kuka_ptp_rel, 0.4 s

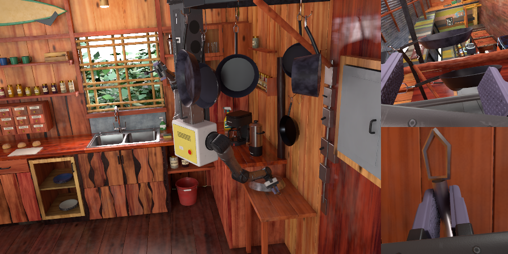R joints 29 -6 -2 50 136 85 131, 559 -273 82, 0 -64 -77, -87 38 -32, 16. L joints 154 29 -28 101 -32 36 -74, -167 110 1095, -54 -84 -3, 32 -18 -93, 94. Torso joints 490. Base. Camera -1238 -1715 1352, 55 78 -30, 80 -59 -7

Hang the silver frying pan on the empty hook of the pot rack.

R: PTP_REL {A1 -1.95, A2 1.21, A3 -4.27, A4 15.90, A5 -11.78, A6 16.75, A7 -16.99}
R: GRIP(0.0)
L: PTP_REL {A1 0.00, A2 -0.06, A3 0.04, A4 -0.16, A5 0.04, A6 0.17, A7 -0.08}
